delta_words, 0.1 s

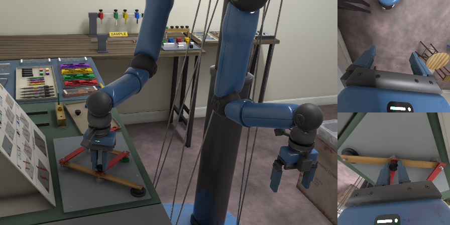R -171 736 1041, 0 100 0, -99 0 12, 23. L 405 666 904, 0 100 0, 97 0 25, 94. Base. Camera 1604, 3 45 89, 100 -7 0

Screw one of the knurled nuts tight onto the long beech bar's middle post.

R right 0 cw 2 close 6 L right 0 B500500500
